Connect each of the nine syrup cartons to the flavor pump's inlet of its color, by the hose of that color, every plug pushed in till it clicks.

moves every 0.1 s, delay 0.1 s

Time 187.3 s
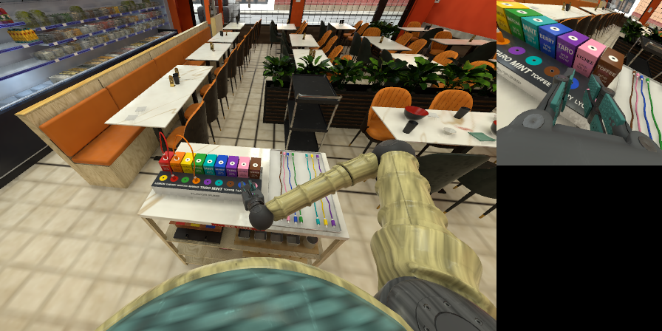C546 R498665375477544587597500525027e620596354 E489546

R558512497472501492500
R555515492472504493500
R552516487475506494500
R549515480479508495500
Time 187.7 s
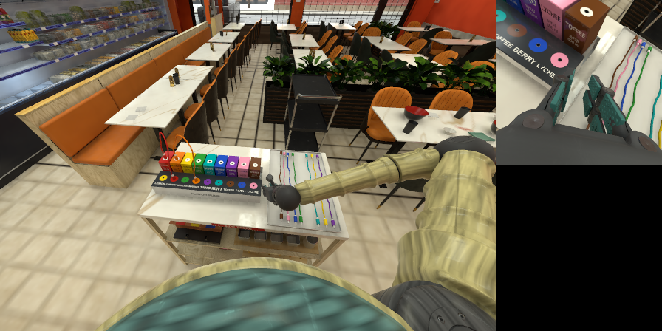C546 R523669373483575565597500525027e644580336 E489546

R547512475482510496500
R547508471483512497500
R548505470484512498500
R549503470484512498500
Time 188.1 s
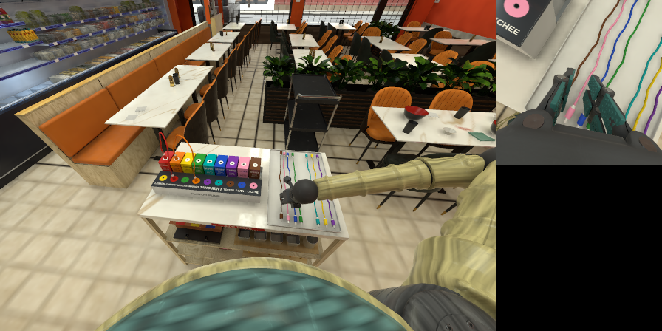C546 R544674363494590543599501511027e657576320 E489546

R550503469483511499500
R550503469484510499500
R549503469484509500500
R545502471485507500500
